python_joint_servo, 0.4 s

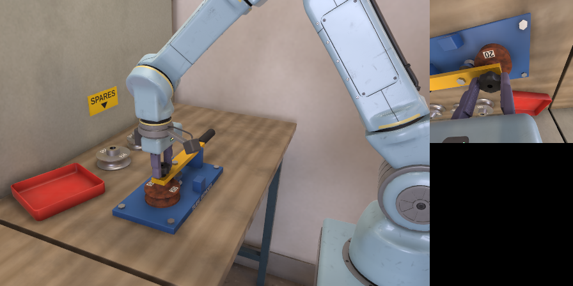R joints 5 29 10 109 -20 50 -3, 533 20 96, -1 0 -100, 2 100 0, 37. Torso joints 505. Base. Camera 227 547 446, 30 -86 -42, -94 -34 4
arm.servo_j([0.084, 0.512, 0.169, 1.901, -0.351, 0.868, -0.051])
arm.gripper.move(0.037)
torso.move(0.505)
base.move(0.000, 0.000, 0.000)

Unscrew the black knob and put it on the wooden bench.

arm.servo_j([0.286, 0.514, 0.405, 1.940, -0.516, 0.869, -0.875])
arm.gripper.move(0.000)
base.move(0.000, 0.000, 0.001)
